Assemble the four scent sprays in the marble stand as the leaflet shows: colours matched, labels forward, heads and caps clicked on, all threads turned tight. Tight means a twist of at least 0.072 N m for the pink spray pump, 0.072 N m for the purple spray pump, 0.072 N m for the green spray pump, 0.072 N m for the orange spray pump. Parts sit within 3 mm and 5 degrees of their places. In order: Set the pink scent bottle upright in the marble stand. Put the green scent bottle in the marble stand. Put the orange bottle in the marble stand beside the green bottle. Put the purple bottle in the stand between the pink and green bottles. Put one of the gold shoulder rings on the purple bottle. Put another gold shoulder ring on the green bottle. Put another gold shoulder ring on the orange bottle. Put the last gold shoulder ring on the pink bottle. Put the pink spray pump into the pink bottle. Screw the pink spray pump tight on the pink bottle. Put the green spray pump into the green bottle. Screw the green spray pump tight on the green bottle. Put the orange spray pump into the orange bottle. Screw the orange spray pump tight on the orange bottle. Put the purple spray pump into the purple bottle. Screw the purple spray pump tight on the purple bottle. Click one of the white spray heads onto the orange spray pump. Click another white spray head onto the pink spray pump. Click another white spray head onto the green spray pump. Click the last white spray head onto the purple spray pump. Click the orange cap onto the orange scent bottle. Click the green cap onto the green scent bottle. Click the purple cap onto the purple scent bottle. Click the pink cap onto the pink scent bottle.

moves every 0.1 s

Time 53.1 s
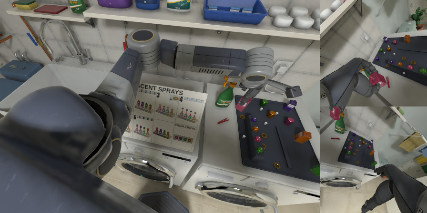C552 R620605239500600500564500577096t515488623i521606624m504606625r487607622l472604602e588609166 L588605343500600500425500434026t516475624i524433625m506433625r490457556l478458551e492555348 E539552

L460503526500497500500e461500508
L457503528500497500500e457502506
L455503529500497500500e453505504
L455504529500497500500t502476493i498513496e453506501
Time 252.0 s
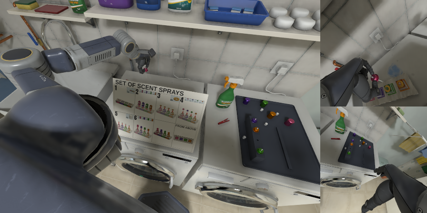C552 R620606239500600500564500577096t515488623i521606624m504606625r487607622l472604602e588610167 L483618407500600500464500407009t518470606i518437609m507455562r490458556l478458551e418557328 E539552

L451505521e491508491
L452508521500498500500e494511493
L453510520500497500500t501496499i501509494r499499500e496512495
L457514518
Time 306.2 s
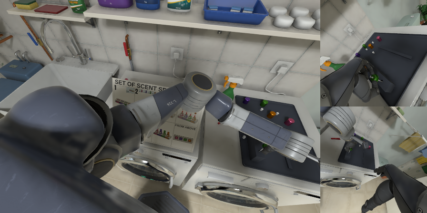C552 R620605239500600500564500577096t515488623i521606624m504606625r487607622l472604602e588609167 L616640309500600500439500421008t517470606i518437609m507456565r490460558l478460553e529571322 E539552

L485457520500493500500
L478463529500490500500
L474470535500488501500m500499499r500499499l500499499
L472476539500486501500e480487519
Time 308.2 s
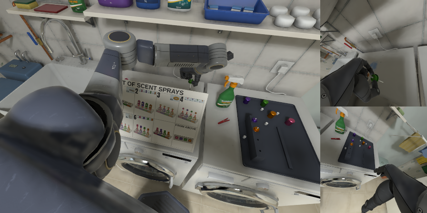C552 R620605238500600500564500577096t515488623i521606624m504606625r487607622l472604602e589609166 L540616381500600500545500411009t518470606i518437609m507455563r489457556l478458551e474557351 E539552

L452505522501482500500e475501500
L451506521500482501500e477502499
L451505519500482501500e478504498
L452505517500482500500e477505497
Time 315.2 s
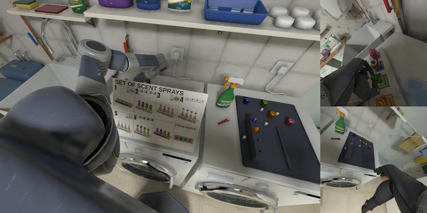C552 R620605239500600500564500577096t515488623i521606624m504606625r487607622l472604602e588609167 L480648404500600500595500469008t518469607i518437609m507455568r490458561l478459555e454563349 E539552

Lt497492497i503509496
Lt497492497i504509496
Lt497491497i504510496r500501501
Lt497492498i503508497
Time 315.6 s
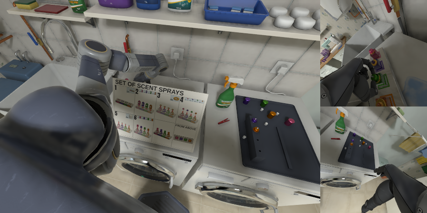C552 R620605239500600500564500577096t515488623i521606624m504606625r487607622l472604602e588609167 L480648404500600500595500469006t512468606i524439608m507455569r490458561l478459555e454563349 E539552

Lt498491498i501509497
Li500508497
Lt498501500i503500500
Lt497503500i504496500
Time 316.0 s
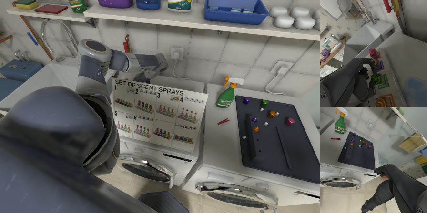C552 R620605239500600500564500577096t515488623i521606624m504606625r487607622l472604602e588609167 L480648404500600500595500469003t508466606i528442608m507455569r490459562l478459555e454563348 E539552

Lt497504500i503495500
Lt501504501i500494501
Lt507505501i494495501
Lt511505501i489496500
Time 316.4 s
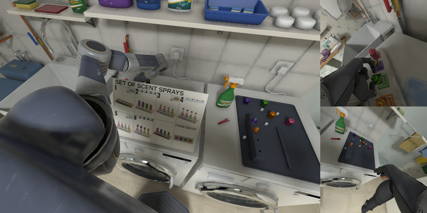C552 R620605239500600500564500577096t515488623i521606624m504606625r487607622l472604602e588609167 L480648404500600500595500469010t510470606i526435609m507455569r490459562l478459555e454563348 E539552

Lt511504501i489497500
Lt507500500i493501499
Lt504496499i499507498
Lt502491498i501511497
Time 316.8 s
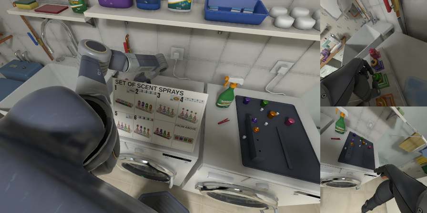C552 R620605239500600500564500577096t515488623i521606624m504606625r487607622l472604602e588609167 L480648404500600500595500469009t518470605i518437607m507455569r490459562l478459555e454563349 E539552

Lt500492499i502510498
Lt499493499
Lt498493498
Lt498493498i503508496
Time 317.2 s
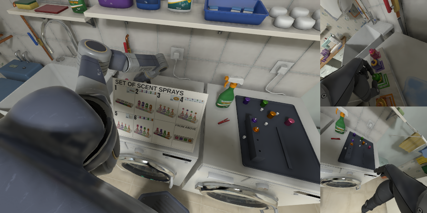C552 R620605239500600500564500577096t515488623i521606624m504606625r487607622l472604602e588609167 L480648404500600500595500469008t516469606i518438609m507455569r490459562l478459555e454563349 E539552

Lt497492498
Lt498491498i504509496
Lt498491498
Lt499491498i502509496
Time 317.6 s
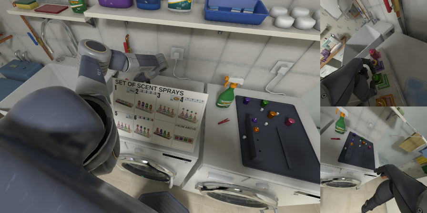C552 R620605239500600500564500577096t515488623i521606624m504606625r487607622l472604602e588609167 L480648404500600500595500469005t510467606i525439609m507455569r490459562l478459555e454563349 E539552

Li500509496
Lt498500500i502502499
Lt498504501i503499499
Lt497505501i503497499
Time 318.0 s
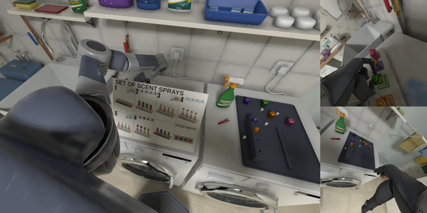C552 R620605239500600500564500577096t515488623i521606624m504606625r487607622l472604602e588609167 L480648404500600500595500469004t507466606i529440608m507455569r490459562l478459555e454563348 E539552

Lt499505501i501496500
Lt504505501i496495500
Lt510505501i491496500
Lt512504501i488497500
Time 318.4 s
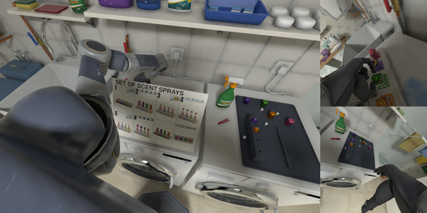C552 R620605239500600500564500577096t515488623i521606624m504606625r487607622l472604602e588609167 L480649404500600500595500469012t513471606i523434608m507455569r490459562l478459555e454563348 E539552

Lt509502501i492500500
Lt505497500i497505499
Lt502493499i501509498
Lt501491498i501510497
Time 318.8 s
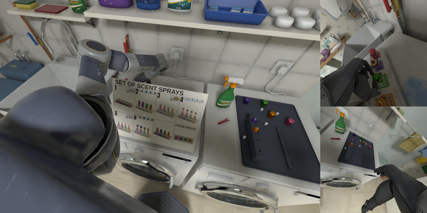C552 R620605239500600500564500577096t515488623i521606624m504606625r487607622l472604602e588609167 L480648404500600500595500469009t519470606i518437608m507455569r490459562l478459555e454563349 E539552

Lt499492498i501508497
Lt498493498
Lt498493498i503508497
Lt497492498
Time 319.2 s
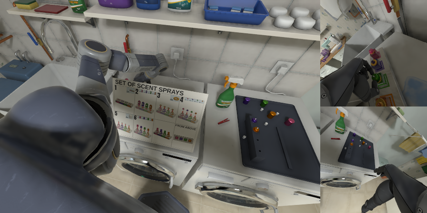C552 R620605239500600500564500577096t515488623i521606624m504606625r487607622l472604602e588609167 L480648404500600500595500469008t516469606i519437609m507455569r490459562l478459555e454563349 E539552

Lt497492497i504509496
Lt497491497i503510496
Li503510496
Lt500491498i501510496
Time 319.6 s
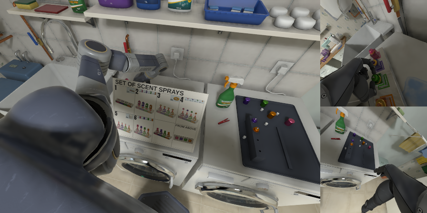C552 R620605239500600500564500577096t515488623i521606624m504606625r487607622l472604602e588609167 L480648404500600500595500469005t509467606i526439609m507455569r490459562l478459555e454563348 E539552

Lt501491498
Lt498501501i502500499
Lt497504501i503498499
Lt498505501i502497499
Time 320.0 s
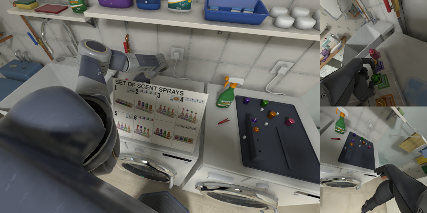C552 R620605239500600500564500577096t515488623i521606624m504606625r487607622l472604602e588609167 L480649404500600500595500469005t507467606i529439608m507455569r490459562l478459555e454563348 E539552

Lt502505501i498495500
Lt508505500i493495500
Lt512505501i489496500
Lt511503501i491499500
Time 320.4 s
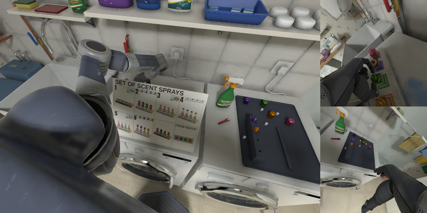C552 R620605239500600500564500577096t515488623i521606624m504606625r487607622l472604602e588609166 L480649404500600500595500469013t516472607i521433608m507455569r490459562l478459555e454563348 E539552

Lt506499500i495503499
Lt502494499i499508498
Lt501491498i501510497
Lt499491498i502509498
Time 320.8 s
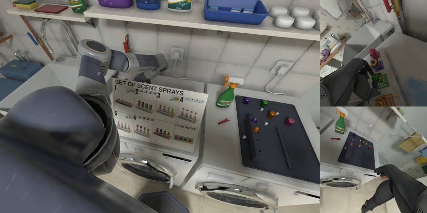C552 R620605239500600500564500577096t515488623i521606624m504606625r487607622l472604602e588609167 L480648404500600500595500469009t519470606i518437608m507455569r490459562l478459555e454563348 E539552

hold
Lt498492498i502508497
Lt498492497i503508496
Lt497492497i503509496
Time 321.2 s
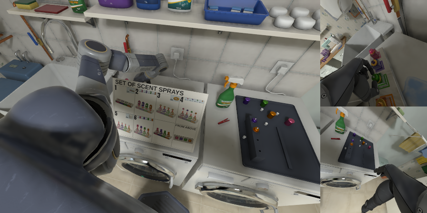C552 R620605239500600500564500577096t515488623i521606624m504606625r487607622l472604602e588609167 L480648404500600500595500469008t516469607i521437609m507455569r490459562l478459555e454563349 E539552

Lt497491497i503509496
Lt497491497i502510496
L500501499t498490497i501510496
Li500510496
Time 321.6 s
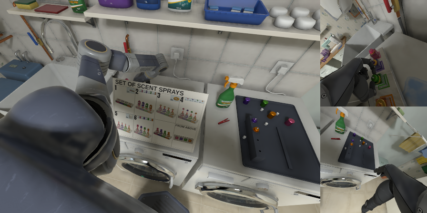C552 R620605239500600500564500577096t515488623i521606624m504606625r487607622l472604602e588609167 L480648404500600500595500469005t508467607i526439609m507455569r490459562l478459555e454563348 E539552

Lt498500500i502502499
Lt498503500i503499499
Lt498504500i503497499
Lt501504501i501496500
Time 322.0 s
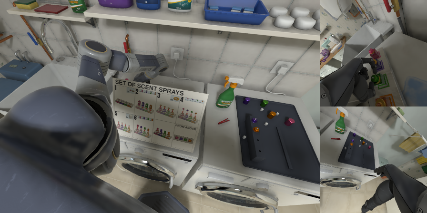C552 R620605239500600500564500577096t515488623i521606624m504606625r487607622l472604602e588609166 L480649404500600500595500469007t506469606i530438608m507455569r490459562l478459555e454563348 E539552

Lt506504501i495495500
L499500499t511504501i490495500
Lt512504501i489497500
Lt508501500i493501500
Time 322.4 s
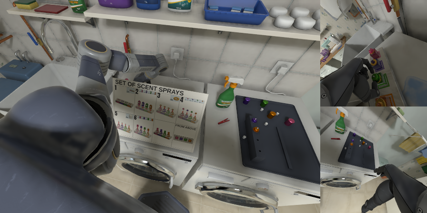C552 R620605239500600500564500577096t515488623i521606624m504606625r487607622l472604602e588609167 L480649404500600500595500469014t518473607i519433608m507455569r490459562l478459555e454563348 E539552

Lt504496499i498506499
Lt501492498i501510498
Lt500490497i501510497
Lt498491498
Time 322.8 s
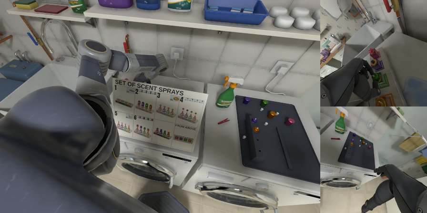C552 R620605239500600500564500577096t515488623i521606624m504606625r487607622l472604602e588609167 L480649404500600500595500469010t519471606i518437609m507455569r490459562l478459555e454563349 E539552

Li502508497
Lt498491497i503509496
Lt498492497i504508496
Lt497492498
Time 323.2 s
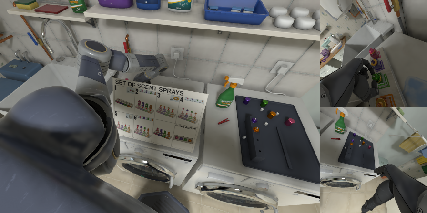C552 R620605239500600500564500577096t515488623i521606624m504606625r487607622l472604602e588609167 L480648404500600500595500469007t515469606i522438609m507455569r490459562l478459555e454563349 E539552

Lt497491498i503509496
Lt498491497
Lt499491497i501509496
Lt500491497i499509496
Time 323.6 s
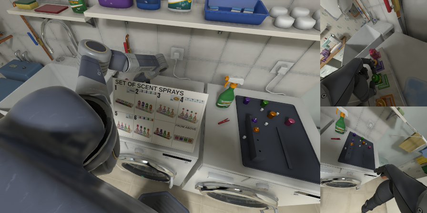C552 R620605239500600500564500577096t515488623i521606624m504606625r487607622l472604602e588609167 L480649404500600500595500469004t509466606i527440609m507455569r490459562l478459555e454563348 E539552

Lt497502500i503500499
Lt497504501i503497500
Li502496500
Lt503505501i497495500
